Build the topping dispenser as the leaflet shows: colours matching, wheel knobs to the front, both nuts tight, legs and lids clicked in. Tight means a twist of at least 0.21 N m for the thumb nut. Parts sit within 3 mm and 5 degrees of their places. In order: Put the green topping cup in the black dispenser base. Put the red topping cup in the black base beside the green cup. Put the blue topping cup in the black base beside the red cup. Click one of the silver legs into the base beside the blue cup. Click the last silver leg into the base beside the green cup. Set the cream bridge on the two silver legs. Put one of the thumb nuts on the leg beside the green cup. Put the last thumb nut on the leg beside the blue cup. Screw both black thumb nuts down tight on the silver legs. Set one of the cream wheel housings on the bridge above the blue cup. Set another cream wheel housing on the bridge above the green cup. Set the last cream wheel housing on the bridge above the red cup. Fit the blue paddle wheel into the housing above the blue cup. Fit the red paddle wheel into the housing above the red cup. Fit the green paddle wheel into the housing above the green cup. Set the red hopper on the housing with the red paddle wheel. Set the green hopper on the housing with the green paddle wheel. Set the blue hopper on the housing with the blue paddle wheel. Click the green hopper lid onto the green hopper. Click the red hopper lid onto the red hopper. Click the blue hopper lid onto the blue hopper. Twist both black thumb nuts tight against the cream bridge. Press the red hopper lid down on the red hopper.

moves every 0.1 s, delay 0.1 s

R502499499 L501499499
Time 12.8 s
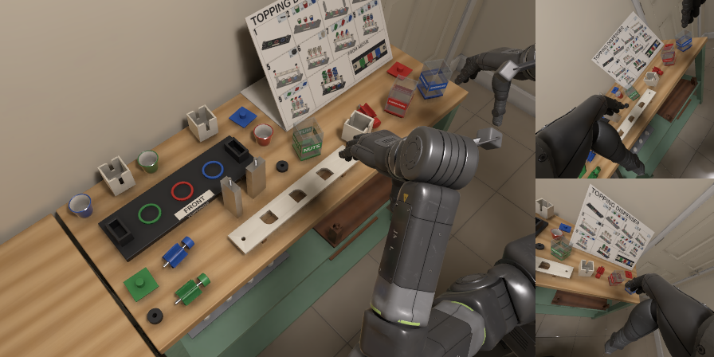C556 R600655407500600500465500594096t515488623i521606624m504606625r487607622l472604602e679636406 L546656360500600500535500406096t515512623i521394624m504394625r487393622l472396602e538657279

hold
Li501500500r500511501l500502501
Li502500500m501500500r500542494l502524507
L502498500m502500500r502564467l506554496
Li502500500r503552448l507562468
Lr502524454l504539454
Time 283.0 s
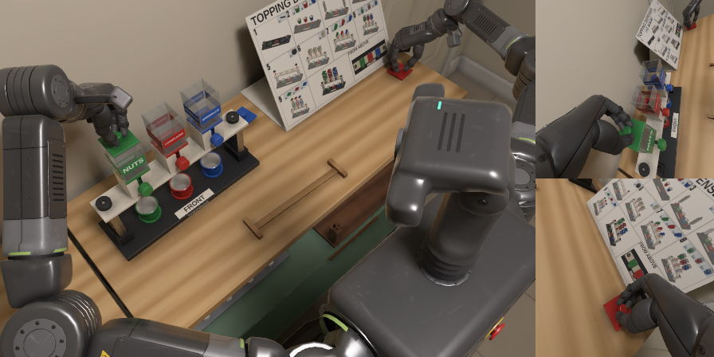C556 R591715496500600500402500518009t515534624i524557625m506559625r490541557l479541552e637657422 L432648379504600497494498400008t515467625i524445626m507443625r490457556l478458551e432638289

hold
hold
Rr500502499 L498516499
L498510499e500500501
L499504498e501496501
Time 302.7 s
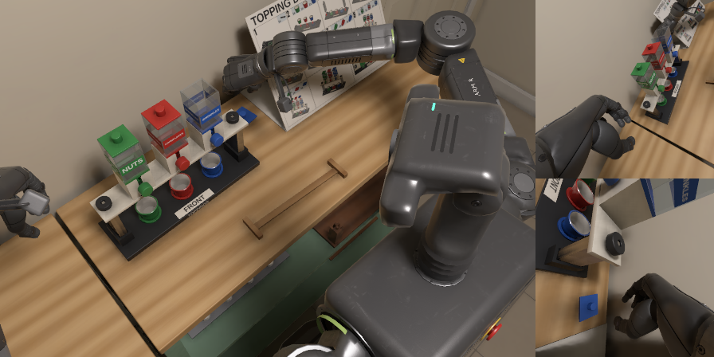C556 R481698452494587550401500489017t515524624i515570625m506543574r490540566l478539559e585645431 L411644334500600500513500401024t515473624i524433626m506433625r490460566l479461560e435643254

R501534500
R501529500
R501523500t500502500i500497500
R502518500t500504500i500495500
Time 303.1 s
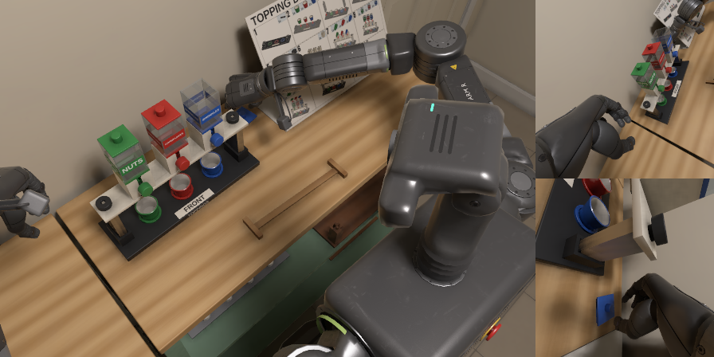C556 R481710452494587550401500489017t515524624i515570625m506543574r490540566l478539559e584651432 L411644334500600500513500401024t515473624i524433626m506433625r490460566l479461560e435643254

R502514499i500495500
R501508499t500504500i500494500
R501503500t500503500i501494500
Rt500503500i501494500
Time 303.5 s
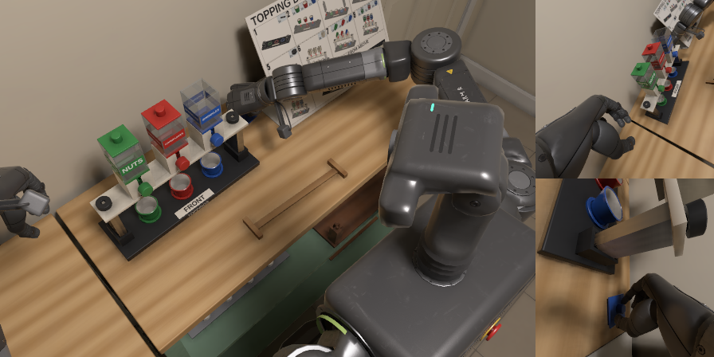C556 R481715451494587550401500489011t515528624i515565626m506543574r490540566l478539559e584653432 L411644334500600500513500401024t515473624i524433626m506433625r490460566l479461560e435643254

Rt500503500i501493499
Rt500504500i501493499
Rt500499500i501493499
Rt501507498i501493498m500500499
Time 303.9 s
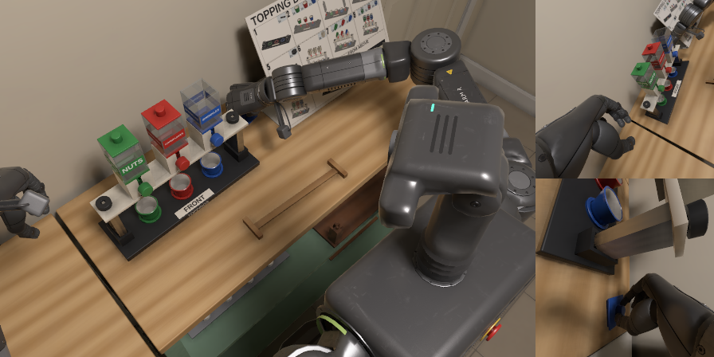C556 R481715451494586550401499489006t515530625i516559626m506543574r490540566l478539559e584653432 L411644334500600500513500401024t515473624i524433626m506433625r490460566l479461560e435643254

Rt501515495i502487495m500500497r500500497l501500498
Rt502522492i503482492
R502500500t502521493m500500497r500500497l501500497
Rt502521493i503482493m500500497r500500497
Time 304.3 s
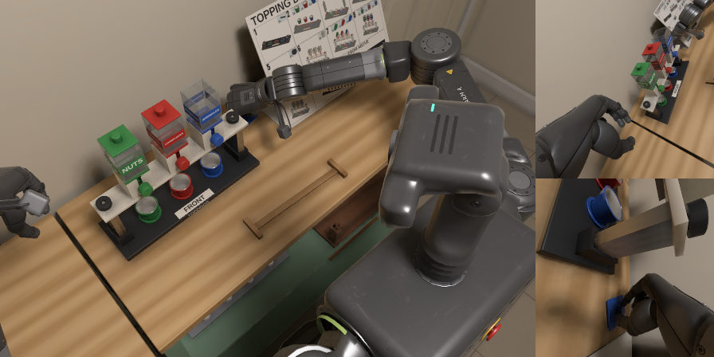C556 R481715452494586550401499489005t515531624i516557625m506543572r490540563l479539558e584653432 L411644334500600500513500401024t515473624i524433626m506433625r490460566l479461560e435643254

R502495500m500500497r500500497l501500497 L502499501500499500500t500506500i500494500m500494500
R502486500m500500497r500500497 L502500504500496500500t500509500i500491500m500492500
R501474500t502517495i503484494m500500497r500500497l500500498e501484499 L504504510500492501500
R501464499t502511497i502490496m500500497l500500498e501480499 L506508517500488501500m500496500
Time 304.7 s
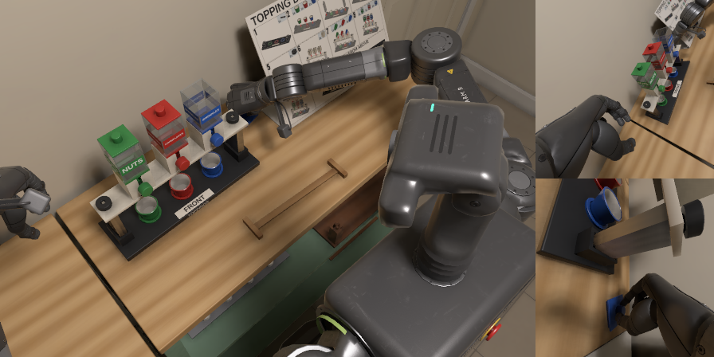C556 R482714452494587550401500489004t515532624i516558625m506544569r491540560l480539555e584652432 L411644334500600500514500401034t515477624i524429626m506429625r490460566l479461560e435643254

R500455498t501509498i501492497m500500497r500501497l500500498e502477498 L507514526500485500500
R500448497500501500500m500500497l500501498e502475497 L508521534500482500500
R498441495m500500497e499470495 L510527541500482500500
R498440492500502500500t502510497m500501498r499501499 L511532543500482500500
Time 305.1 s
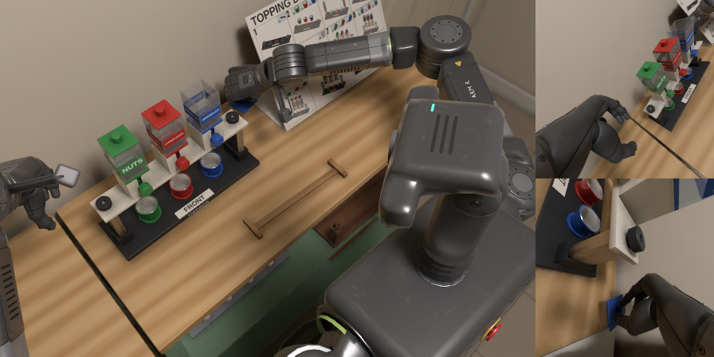C556 R481699451494587550401500489005t515531624i516558625m506544565r491540557l479539552e585644431 L413649343500600500532500405042t515482624i524424626m506425625r490460566l479461560e434643257

R497441488 L510535540500482500500
R495441486500502500500m500501499r499502499l500501499 L509538537501482501500
R494443482500502500500 L508541531500483501500
R492443478500502500500e487471488 L507542524500484500500
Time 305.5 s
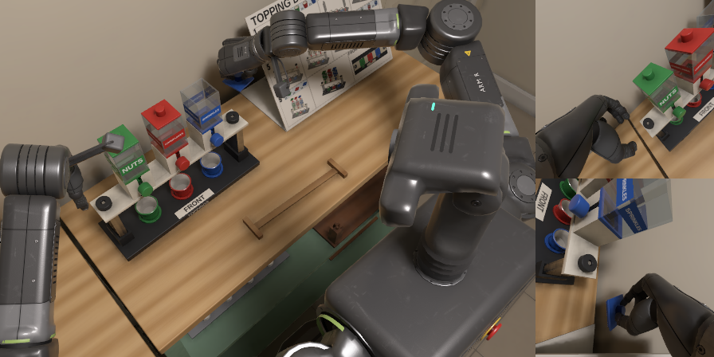C556 R480676447495586550400500491006t515531624i516559625m507545563r490541556l479540552e584633429 L416663358500600499554499416042t515482624i524424626m506425625r490460566l479461560e432645265

R491446473500502500500e485470486 L505537515500488500500
R489449469500502500500e483471484 L503532507501493500500
R487453464500503500500e479473482 L501526502
R485458460500503500500e476475480 L501521500
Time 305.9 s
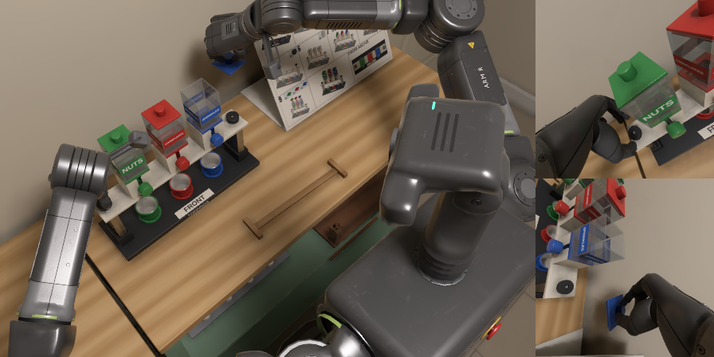C556 R476656438497587550400500494006t515531624i516559625m507545563r490542556l478541551e579622424 L418678366500600499567499425042t515482624i524424626m506425625r490460566l479461560e431648271

R483463455500503500500e474474477 L501514500
R482470453500503500500e473477475
R483480453500504501500e473480475 Le501498500
R484491456500505501500
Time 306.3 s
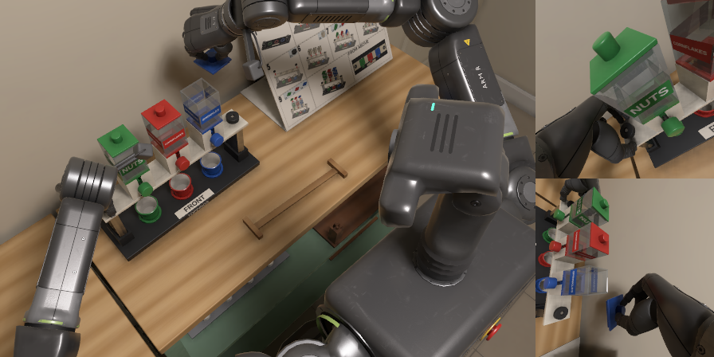C556 R469641419499587550400500498006t515531624i516559625m507545563r490542556l478541551e567611413 L418684366500600500567500426042t515482624i524424626m506425625r490460566l479461560e430651270

R488502466500504501500
R494512482500502500500 L502499500
R500514494
hold
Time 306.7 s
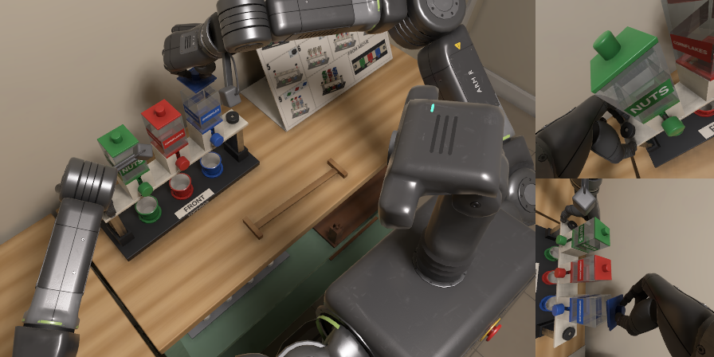C556 R464643408501587550400499503006t515531624i516559625m507545563r490542556l478541551e562610410 L418684366500600500567500426042t515482624i524424626m506425625r490460566l479461560e430650270

hold
hold
R501499499
hold
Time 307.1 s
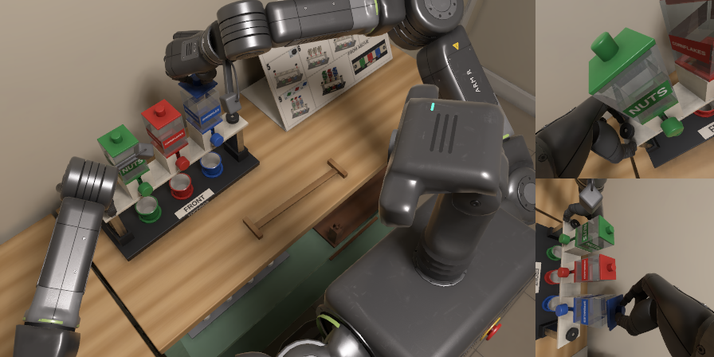C556 R464644408501587550400499503006t515531624i516559625m507545563r490542556l478541551e562610410 L418684366500600500567500426042t515482624i524424626m506425625r490460566l479461560e430650270

hold
hold
R502500501499501499500
R501500501499502497500
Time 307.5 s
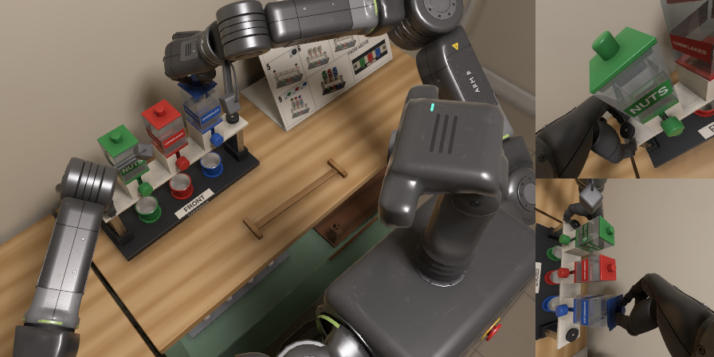C556 R464644408501587550400500503006t515531624i516559625m507545563r490542556l478541551e562610410 L418684366500600500567500426042t515482624i524424626m506425625r490460566l479461560e430650270

R500501501499503495500
R500502501499504493500
R501502501498503494500
R501501501498503495500
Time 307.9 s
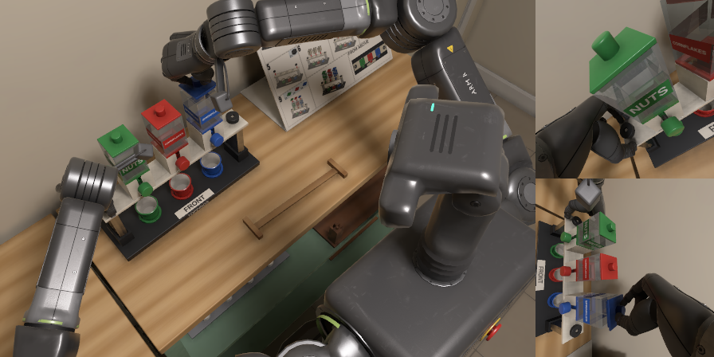C556 R464645409509587548400507507006t515531624i516559625m507545563r490542556l478541551e559610408 L418684366500600500567500426042t515482624i524424626m506425625r490460566l479461560e430650270

R502501501
R501502500
R500502500
R498501500
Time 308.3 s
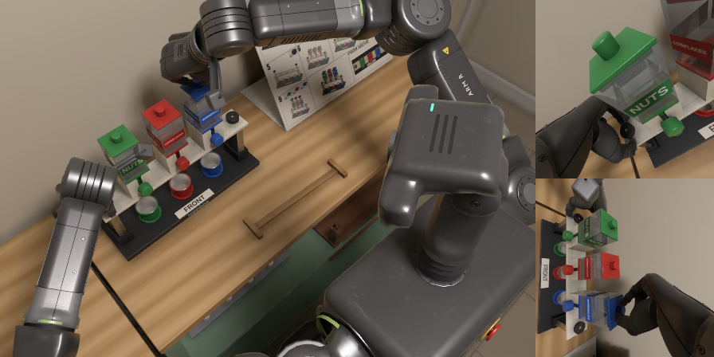C556 R464646409513587547401510509006t515531624i516558625m507545563r490542556l478541551e557611407 L418684366500600500567500426042t515482624i524424626m506425625r490460566l479461560e430650270

R499501500501500503500
R501502500501500506500
R505502500500500507500
R506502500500500506500e511499506
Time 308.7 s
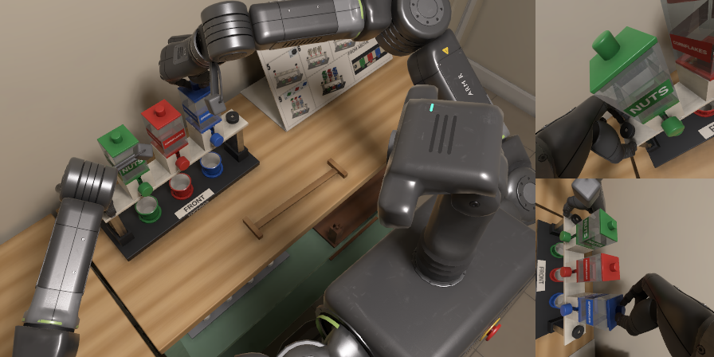C556 R463647409509588548401505509006t515531624i516559625m507545563r490542556l478541551e557611408 L418684366500600500567500426042t515482624i524424626m506425625r490460566l479461560e430650270

R505501499
R503500499500500502500
hold
hold
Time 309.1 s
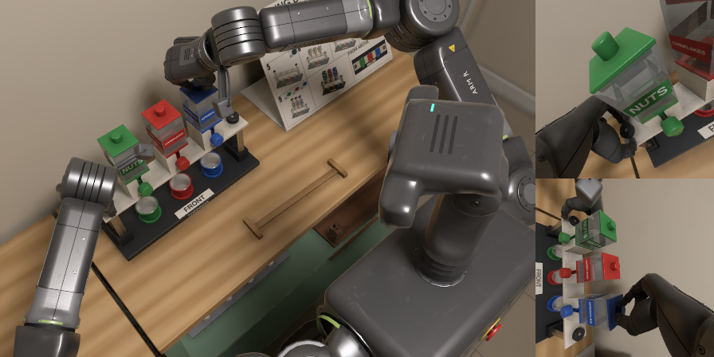C556 R464648409505588547400501509006t515531624i516559625m507545563r490542556l478541551e561611409 L418684366500600500567500426042t515482624i524424626m506425625r490460566l479461560e430650270

hold
R502504501
R502509502
R502514503t501511497r500501500l500501500
R502517504t502513497i502489497
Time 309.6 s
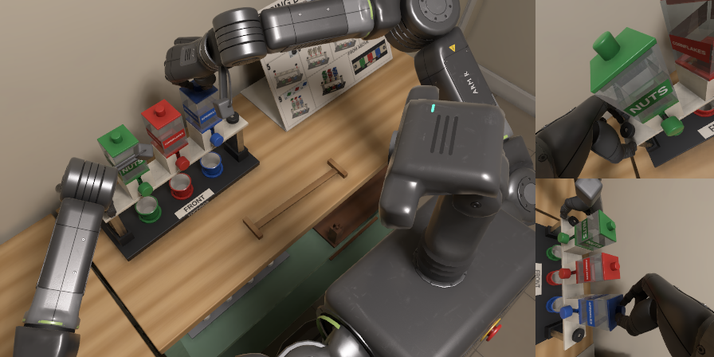C556 R464648409504588548400500509006t515531624i516559625m507545563r490542556l478541551e561611410 L418684365500600500567500426042t515482624i524424626m506425625r490460566l479461560e430650270

R501517504t502513496i503485495
R501517504t502515495i503483494
Rt502517495i503482493
R502516504t503519494i504480492
R502511503
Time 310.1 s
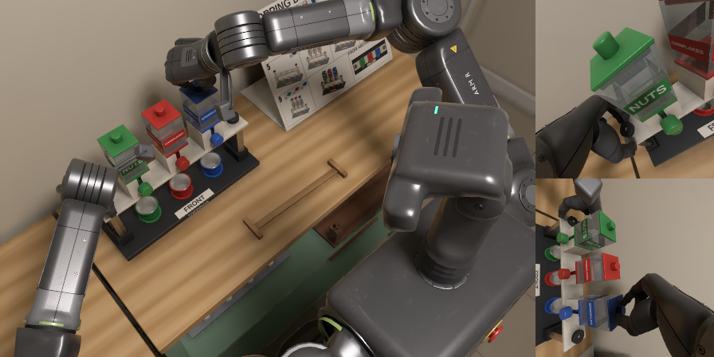C556 R464648409503588548400498509005t514531624i516558625m507545563r490543556l478542551e561612410 L418684365500600500567500426042t515482624i524424626m506425625r490460566l479461560e430650270

R502506502
R501502500
R501498499
R502498499
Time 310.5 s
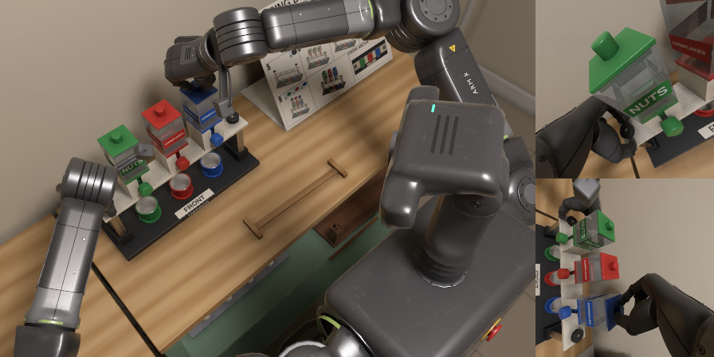C556 R464648409504588547400499509005t518531624i520557625m507545563r490543556l478542551e561611410 L418684366500600500567500426042t515482624i524425626m506425625r490460566l479461560e430650270

hold
R503498499
hold
hold
R502503501
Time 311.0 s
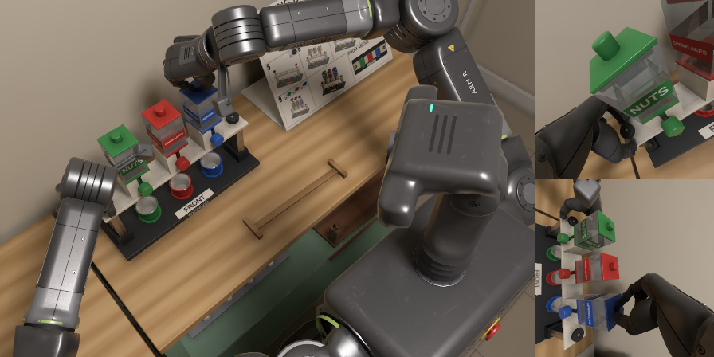C556 R464647409505588547400500509005t518531624i521557625m507545563r490543556l478542551e561611410 L418684366500600500567500426042t515482624i524425626m506425625r490460566l479461560e430650270

R502507501
R502511502
R502515503t500521493e499503502
R502519504
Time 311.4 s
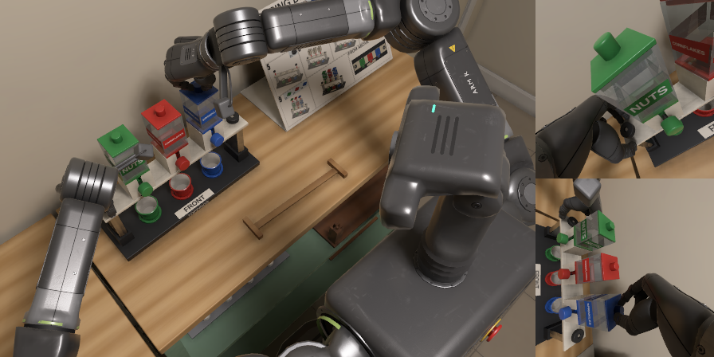C556 R464648409503588548400499509005t517530624i520556625m507545563r490543556l478542551e561612410 L418684365500600500567500426042t515482624i524425626m506425625r490460566l479461560e430650270

R502523504
R502523505
R502523505
hold
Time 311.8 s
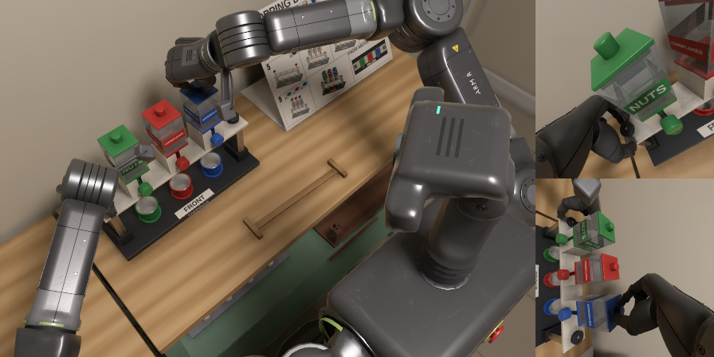C556 R464648409502588548400497509005t516530624i520556625m507545563r490543556l478542551e561611410 L418684365500600500567500426042t515482624i524425626m506425625r490460566l479461560e430650270

R502522505
R502516504
R502510503
R501503502
R502498501
R502497501
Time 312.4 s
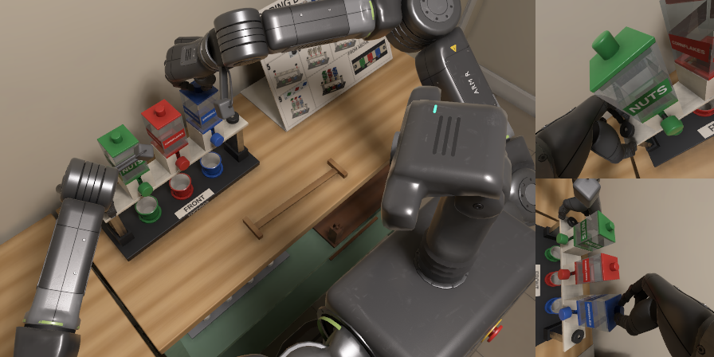C556 R464648409504588547400499509005t517530625i520556625m507545563r490543556l478542551e561611410 L418684366500600500567500426042t515482624i524425626m506425625r490460566l479461560e430650270

hold
hold
hold
hold
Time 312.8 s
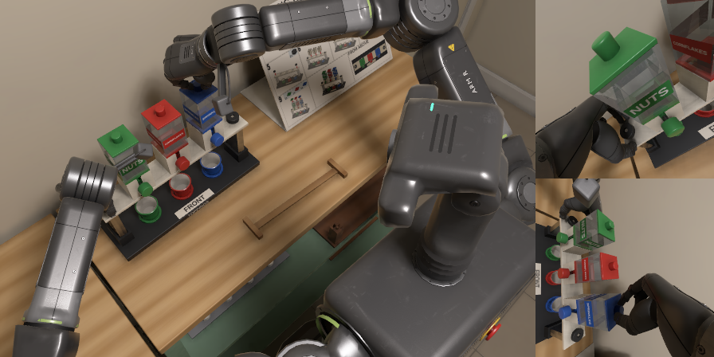C556 R464647409505588547400500509005t518531624i521557625m507545563r490543556l478542551e561611410 L418684366500600500567500426042t515482624i524425626m506425625r490460566l479461560e430650270

R502504500
R502509501
R502514502
R502518504
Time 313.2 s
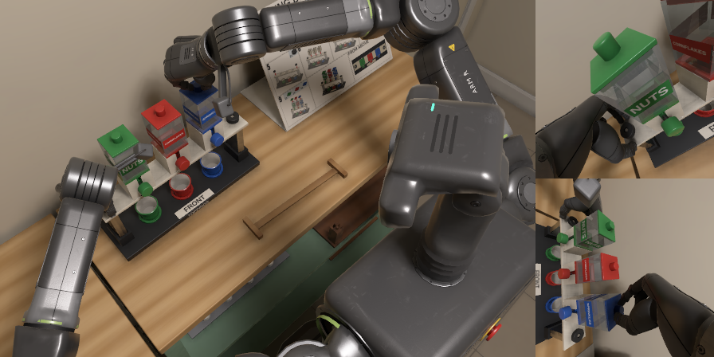C556 R464648409504588547400500509005t518531625i521556625m507545563r490543556l478542551e561611410 L418684366500600500567500426042t515482624i524425626m506425625r490460566l479461560e430650270

R502523505
R502527506e499507504
R502527506
R502527506
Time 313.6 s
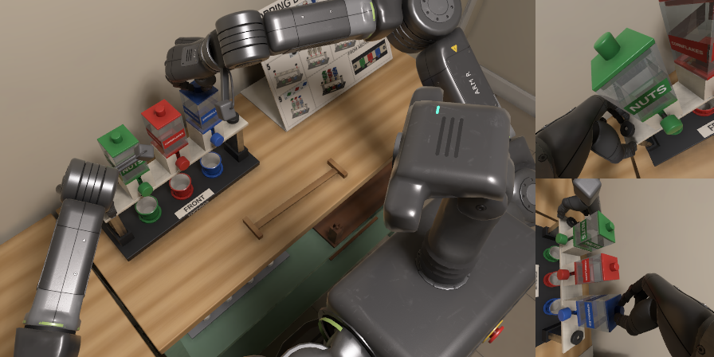C556 R464648409501588548400497509005t516530624i520556625m507545563r490543556l478542551e561611410 L418684365500600500567500426042t515482624i524425626m506425625r490460566l479461560e430650270

hold
R502526506
R502519505
R502512504
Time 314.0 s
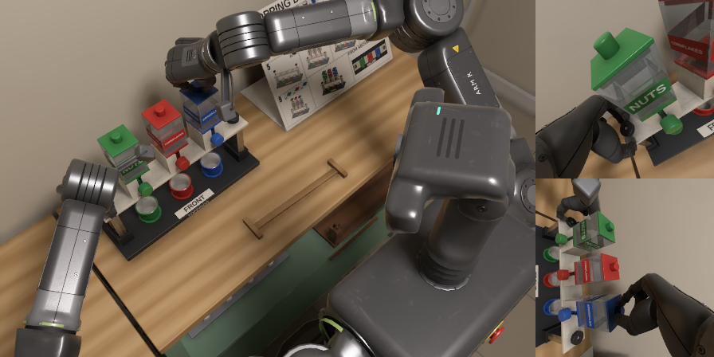C556 R464648409501588548400497509005t516530624i520556625m507545563r490543556l478542551e561611410 L418684365500600500567500426042t515482624i524425626m506425625r490460566l479461560e430650270

R501504503
R502498501
R502497501
hold
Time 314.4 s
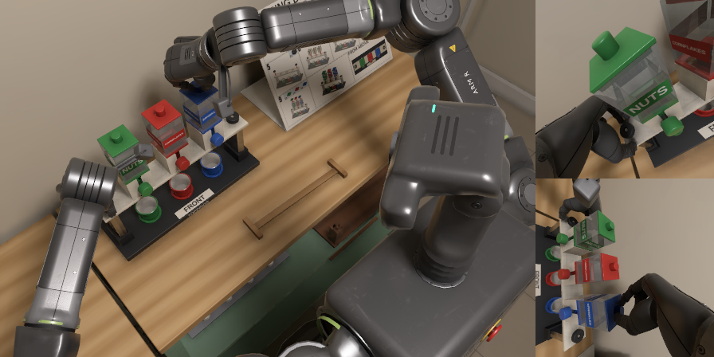C556 R464647409504588547400500509005t517531625i521556625m507545563r490543556l478542551e561611410 L418684366500600500567500426042t515482624i524425626m506425625r490460566l479461560e430650270

hold
hold
hold
hold
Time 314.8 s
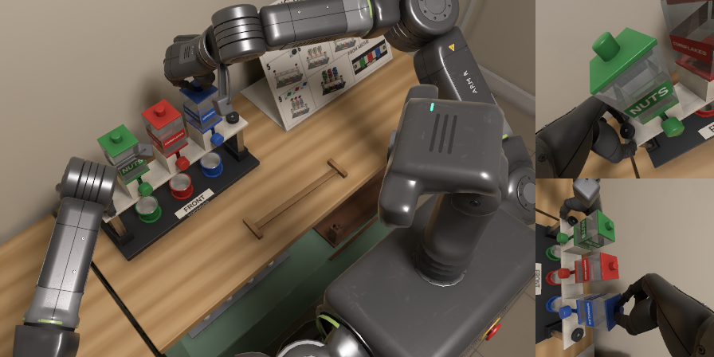C556 R464647409505588547400500509005t517531624i521557625m507545563r490543556l478542551e561611410 L418684366500600500567500426042t515482624i524425626m506425625r490460566l479461560e430650270

R502503501
R502508501
R502512502
R502516503
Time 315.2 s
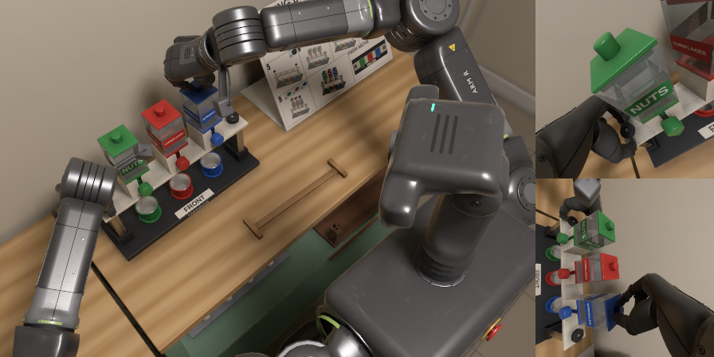C556 R464648409503588548400499509005t517531625i520556625m507545563r490543556l478542551e561611410 L418684365500600500567500426042t515482624i524425626m506425625r490460566l479461560e430650270

R502520504
R502524505
R502528506
R502531507
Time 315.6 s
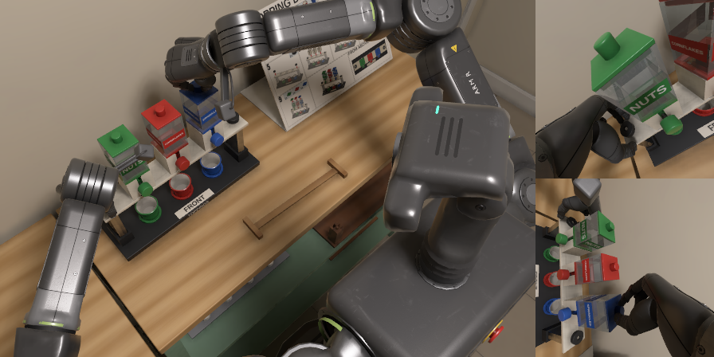C556 R464648409501588548400497509005t516530625i520556625m507545563r490543556l478542551e561612411 L418684365500600500567500426042t515482624i524425626m506425625r490460566l479461560e430650270

R502532507
R498502504500500500500
hold
L499500503
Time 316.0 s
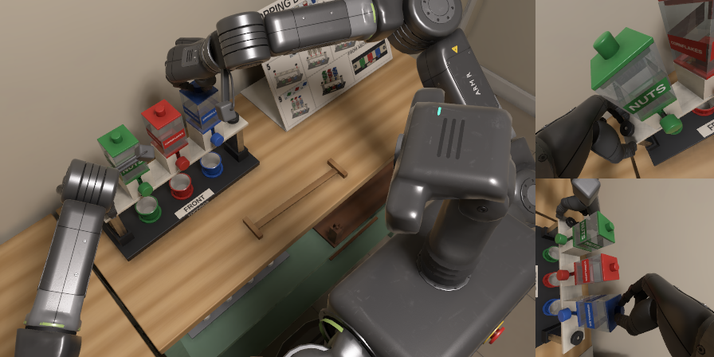C556 R464648409501588548400496509005t516531624i520556625m507545563r490543556l478542551e561612411 L418684365500600500567500426042t515482624i524425626m506425625r490460566l479461560e430650270

hold
R503503500
R503502500
hold
